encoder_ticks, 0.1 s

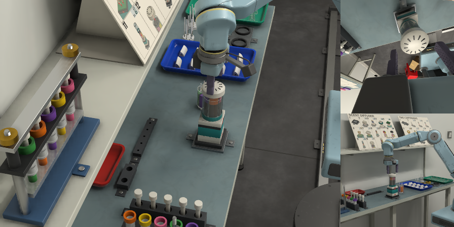R joints -26 28 18 81 -34 86 24, 487 330 199, 0 0 -100, -7 -100 0, 72. Torso joints 399. Camera 310 1399 1001, 19 -75 -63, -97 -25 0
1754,2367,2257,2968,1661,3026,2322,72,399

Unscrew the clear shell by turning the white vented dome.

1731,2379,2203,2969,1693,3002,2528,72,399
